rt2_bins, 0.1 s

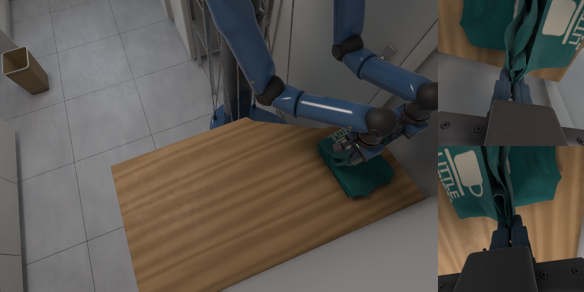R 540 6 175, 5 12 -99, 99 -10 3, 8. L 556 165 175, 4 7 -100, -99 10 -3, 8. Base. Camera 615 -528 987, -39 20 -90, 53 85 -4

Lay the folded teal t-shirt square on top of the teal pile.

0 128 128 128 128 128 128 233 129 128 128 129 129 128 233 128 128 128
